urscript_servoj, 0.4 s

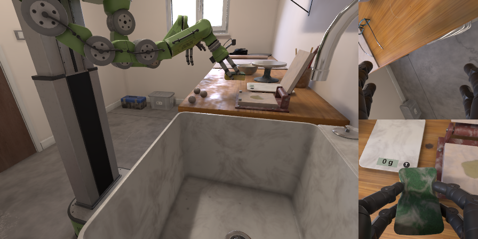R joints -47 51 23 37 129 95 -83, 641 275 963, 61 11 -79, 18 -98 0, 40, tips 18 -28 147, 18 29 147, -18 32 147, -18 -32 147. L joints 55 -9 80 64 130 125 138, 367 644 1006, 25 52 -82, -43 -70 -57, 126, tips 18 74 147, 18 -74 147, -18 -74 147, -18 74 147. Torso joints 623. Camera 671 -689 1144, -29 86 -42, 95 31 -3
servoj([-0.8261, 0.8861, 0.3944, 0.6498, 2.2591, 1.6528, -1.4551]) # right
rq_move(173) # right
set_thumb([0.018, -0.028, 0.147]) # right
set_index([0.018, 0.029, 0.147]) # right
set_middle([-0.018, 0.032, 0.147]) # right
set_ring([-0.018, -0.032, 0.147]) # right
servoj([0.9556, -0.1541, 1.3988, 1.1159, 2.2737, 2.1885, 2.4028]) # left
rq_move(0) # left
set_thumb([0.018, 0.074, 0.147]) # left
set_index([0.018, -0.074, 0.147]) # left
set_middle([-0.018, -0.074, 0.147]) # left
set_ring([-0.018, 0.074, 0.147]) # left
set_torso([0.623])

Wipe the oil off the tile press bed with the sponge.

servoj([-0.6848, 0.9674, 0.3236, 0.5910, 2.3438, 1.5541, -1.4811]) # right
rq_move(204) # right
set_thumb([0.018, -0.024, 0.146]) # right
set_index([0.018, 0.025, 0.146]) # right
set_middle([-0.018, 0.027, 0.147]) # right
set_ring([-0.018, -0.027, 0.146]) # right
servoj([0.9579, -0.1533, 1.3977, 1.1157, 2.2757, 2.1875, 2.4020]) # left
